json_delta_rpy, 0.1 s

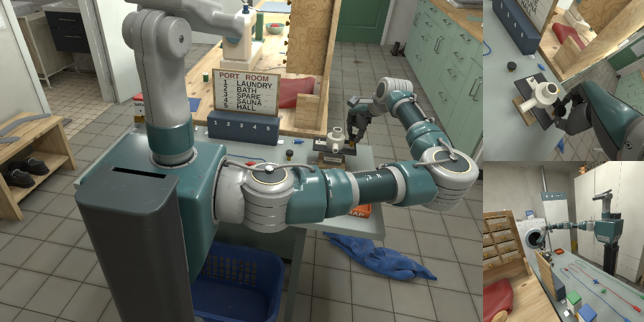R 593 -373 1008, 0 0 -100, 90 43 1, 13, tips 15 27 124, 16 67 125, 7 44 66, -10 41 59, -22 41 54. Base. Camera -380 -223 1558, 80 18 -58, 22 -97 0

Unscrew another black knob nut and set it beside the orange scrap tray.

{"arm": {"position": {"x": 0.0, "y": 0.0, "z": -0.6}, "rotation": {"roll": -0.2, "pitch": 0.2, "yaw": -9.1}, "grip": 0.12}}
